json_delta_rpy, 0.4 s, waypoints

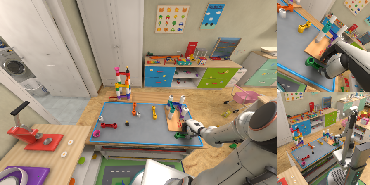R 475 -67 865, 1 0 -100, 96 28 0, 31, tips 21 40 177, 34 93 178, 9 93 178, -14 57 94, -30 56 84. Base. Camera 19 183 1634, 70 24 -68, 32 -95 0

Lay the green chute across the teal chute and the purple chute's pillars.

{"arm": {"position": {"x": 0.0, "y": 0.0, "z": -38.0}, "rotation": {"roll": -0.2, "pitch": 0.4, "yaw": 0.7}, "grip": 0.16, "thumb": {"thumb_x": 0.0, "thumb_y": 6.0, "thumb_z": 0.0}, "index": {"index_x": 0.0, "index_y": -6.0, "index_z": 0.0}, "middle": {"middle_x": 0.0, "middle_y": -5.0, "middle_z": 0.0}, "ring": {"ring_x": -0.1, "ring_y": 0.1, "ring_z": 0.3}, "little": {"little_x": -0.4, "little_y": 0.6, "little_z": -0.6}}, "base": {"forward": 0.3, "left": 0.2, "turn_left": 0.0}}
